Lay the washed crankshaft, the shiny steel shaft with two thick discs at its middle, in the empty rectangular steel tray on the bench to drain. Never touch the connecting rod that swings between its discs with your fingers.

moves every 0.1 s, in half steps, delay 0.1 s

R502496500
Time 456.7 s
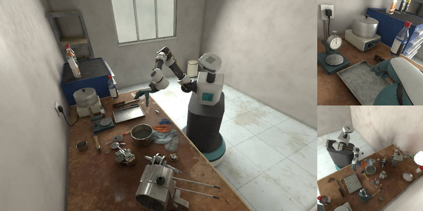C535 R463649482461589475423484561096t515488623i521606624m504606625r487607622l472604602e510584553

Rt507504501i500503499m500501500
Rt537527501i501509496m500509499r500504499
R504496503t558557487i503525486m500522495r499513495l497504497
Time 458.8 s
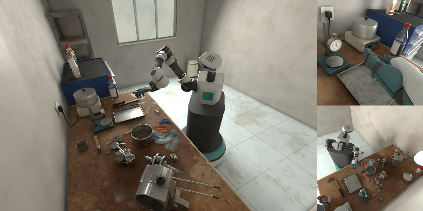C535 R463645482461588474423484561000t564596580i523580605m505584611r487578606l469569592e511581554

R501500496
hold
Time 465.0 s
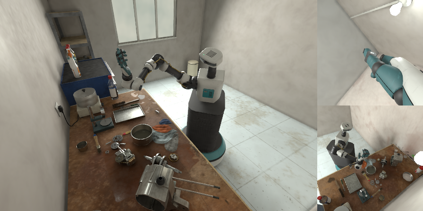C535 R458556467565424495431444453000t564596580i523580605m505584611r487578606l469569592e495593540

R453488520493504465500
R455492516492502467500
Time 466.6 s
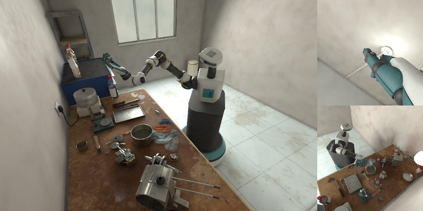C535 R432556476512401506409487460000t564596580i523580605m505584611r487578606l469569592e499588542

hold
hold
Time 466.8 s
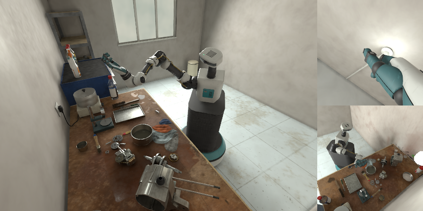C535 R432556476511401506409487460000t564596580i523580605m505584611r487578606l469569592e499588541

hold
R506494503
R508492503
hold
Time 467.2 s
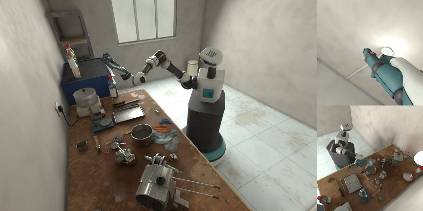C535 R432556476511401506409487460000t564596580i523580605m505584611r487578606l469569592e499588541

hold
hold
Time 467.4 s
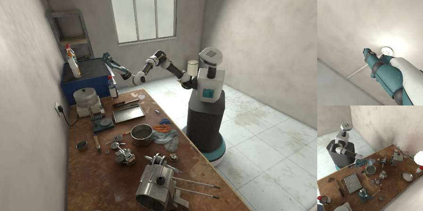C535 R433556476511401506409487460000t564596580i523580605m505584611r487578606l469569592e499588542

R517490492504494501500
R533482482510490499500
R559472470518482500500
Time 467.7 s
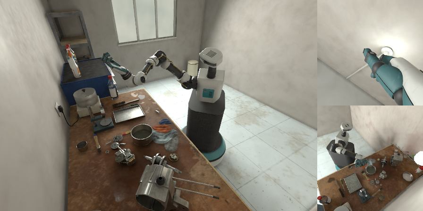C535 R433556476511401505409488459000t564596580i523580605m505584611r487578606l469569592e499587542

R578466460524478501500
R596464458530474504500
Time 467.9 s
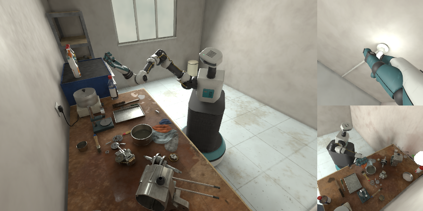C535 R437554473511401501411490454000t564596580i523580605m505584611r487578606l469569592e501586545

R606466460531474506500
R613472469531472508500
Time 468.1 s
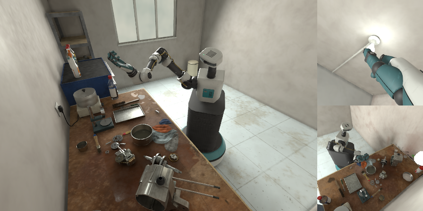C535 R446551468511401493416494447000t564596580i523580605m505584611r487578606l469569592e503583549

R618478476531472508500
R621488484531472510500
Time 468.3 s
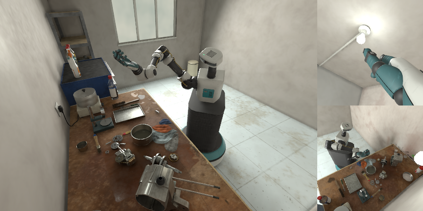C535 R456548464515402484421498439000t564596580i523580605m505584611r487578606l469569592e506581555

R622494490533474510500
R620506496533472512500
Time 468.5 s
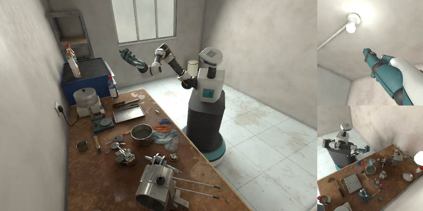C535 R467547462518405476427503432000t564596580i523580605m505584611r487578606l469569592e509580561

R619514502533472512500
R614524507531472512500
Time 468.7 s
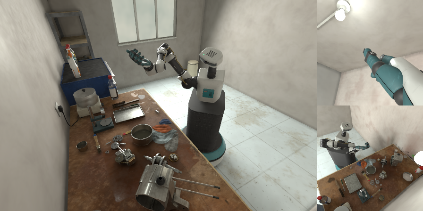C535 R478548461524408468433508427000t564596580i523580605m505584611r487578606l469569592e511580568

R612530511531472512500
R605538514531472512500
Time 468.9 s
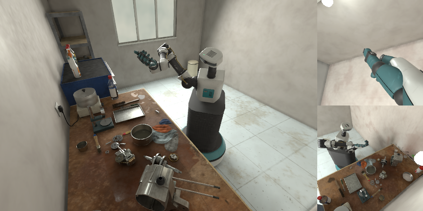C535 R489550461530413461439514422000t564596580i523580605m505584611r487578606l469569592e512582575

R603544516530470514500
R599546517528470516500
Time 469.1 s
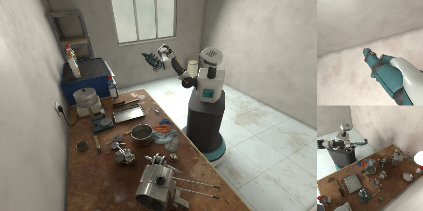C535 R499554462537418456446520418000t564596580i523580605m505584611r487578606l469569592e511586581

R597548517526468518500
R592546518524468519500
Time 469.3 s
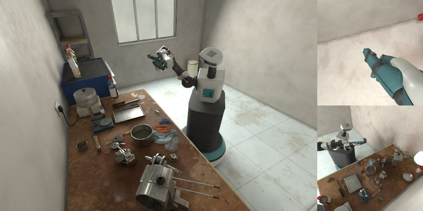C535 R508559463545424452453525416000t564596580i523580605m505584611r487578606l469569592e509592586

R590546520521468521500
R584542521517468524500
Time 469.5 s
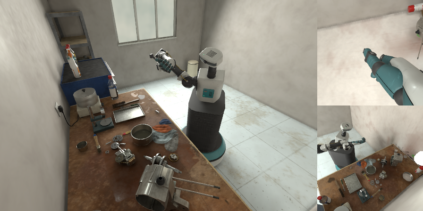C535 R517564465553431452460530413000t564596580i523580605m505584611r487578606l469569592e505598589

R580540521514468528500
R572538520510468530500
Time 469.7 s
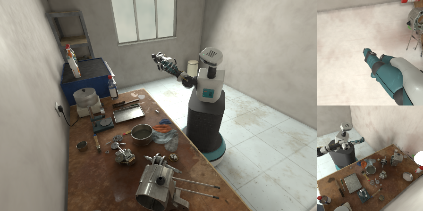C535 R525569467563438453467533412000t564596580i523580605m505584611r487578606l469569592e500606590

R566536519508470533500
R558530518503472535500
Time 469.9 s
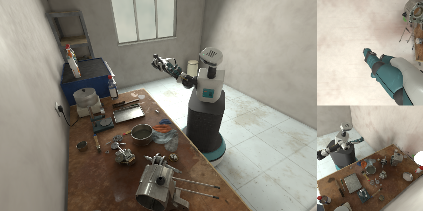C535 R532573469573446458473534410000t564596580i523580605m505584611r487578606l469569592e494614588

R548526515499476536500
R537522509495480538500
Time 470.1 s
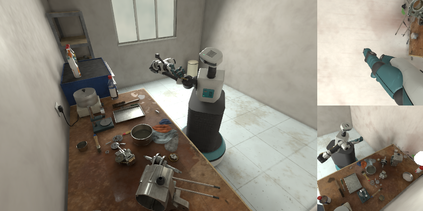C535 R538577471582455464478532408000t564596580i523580605m505584611r487578606l469569592e489622584

R526520501491482537500
R515516492489486539500
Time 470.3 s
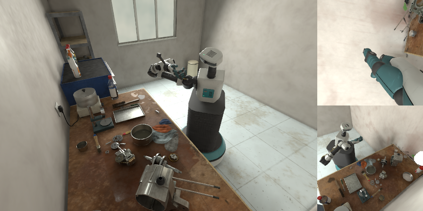C535 R542580473589465471481529406000t564596580i523580605m505584611r487578606l469569592e485630578

R506516483485490538500
R496512471483496538500
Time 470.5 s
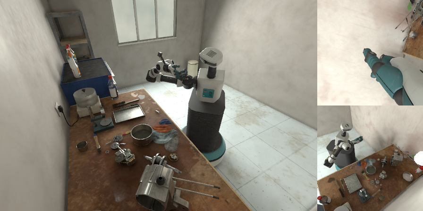C535 R543583473594475477482523404000t564596580i523580605m505584611r487578606l469569592e480639568

R489512460481500538500
R481510447479504538500
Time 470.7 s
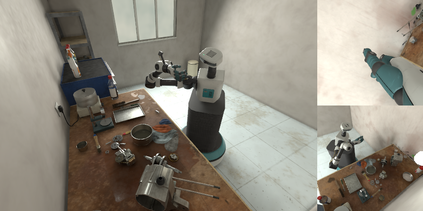C535 R542585471597485479482516403000t564596580i523580605m505584611r487578606l469569592e478647556

R475512434479506538500
R469512419481512536500
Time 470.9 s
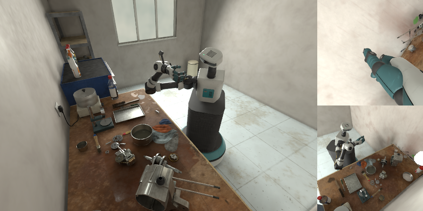C535 R541587466598496479479507402000t564596580i523580605m505584611r487578606l469569592e478654542

R466514409483514536500
R465520402485518534500
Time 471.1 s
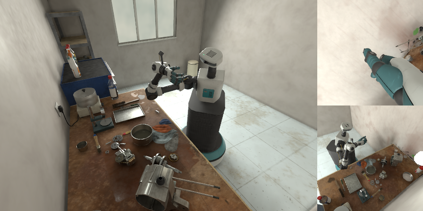C535 R537589459597506476476498403000t564596580i523580605m505584611r487578606l469569592e481660528

R463524398489520535500
R466530396493522535500
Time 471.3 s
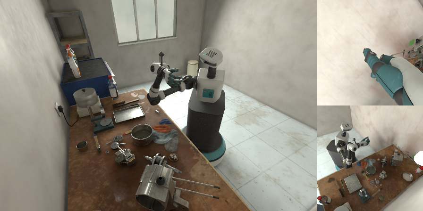C535 R533591449594516471472490405000t564596580i523580605m505584611r487578606l469569592e487663514

R468536395497520538500
R471544399501520536500
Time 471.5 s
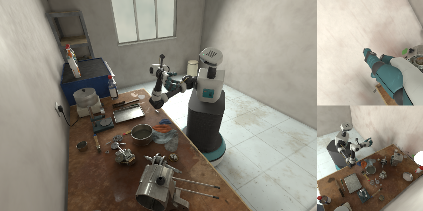C535 R529594439590525464467485407000t564596580i523580605m505584611r487578606l469569592e493665503

R475548404503518537500
R478552408507518539500
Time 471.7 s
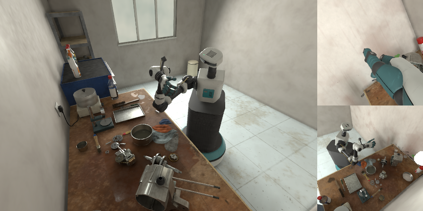C535 R526598429584535459464481409000t564596580i523580605m505584611r487578606l469569592e501665494

R482558411511516540500
R485562415513514540500
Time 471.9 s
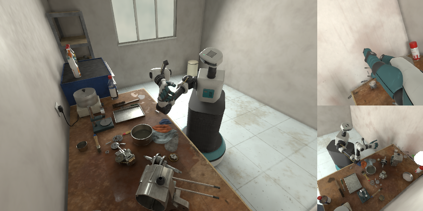C535 R523604420577546455461478411000t564596580i523580605m505584611r487578606l469569592e508665486

R487566419515512540500
R488570424515512540500
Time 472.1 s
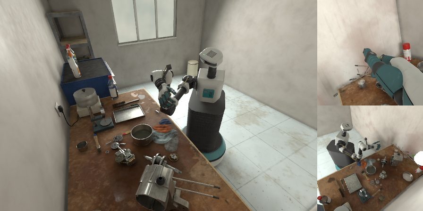C535 R521610412569557454460477411000t564596580i523580605m505584611r487578606l469569592e515664481

R492574428517512541500
R493580428517510539500
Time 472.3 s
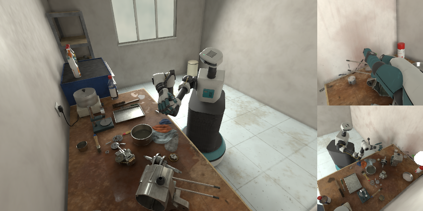C535 R520617405559567456460476411000t564596580i523580605m505584611r487578606l469569592e522663476

R495584429519510539500
R495590429517512539500
